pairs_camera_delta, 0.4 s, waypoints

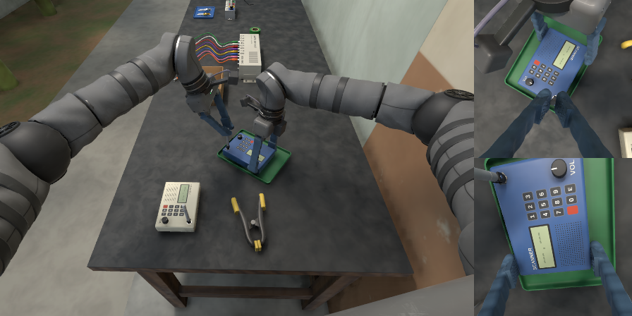R 81 -4 771, -5 69 72, 58 -56 58, 99. L -30 -85 724, 40 57 72, -25 82 -51, 6. Camera 622, 0 -64 -77

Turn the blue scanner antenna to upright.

R: position x=+0 y=+1 z=-1 rotation rx=+0.0 ry=-0.3 rz=-0.4 grip=+25 | L: position x=-3 y=-1 z=+2 rotation rx=+0.4 ry=+0.0 rz=+0.0 grip=+39
